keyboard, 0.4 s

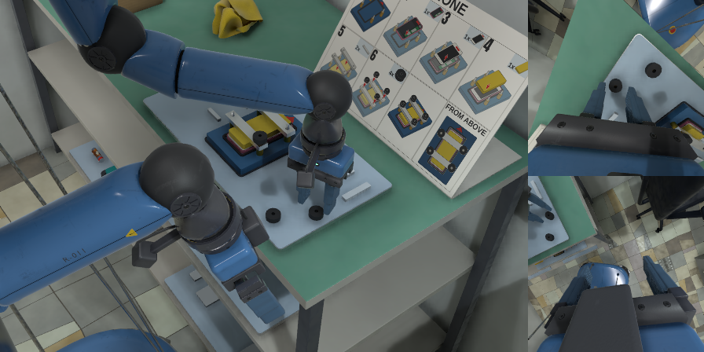R -4 698 500, 35 93 12, 37 -2 -93, 94. L 97 845 770, 0 100 0, -86 0 50, 38. Base. Camera 1723, 1 72 70, 100 -1 0

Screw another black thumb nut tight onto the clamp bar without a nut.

L> d1 f23 w1
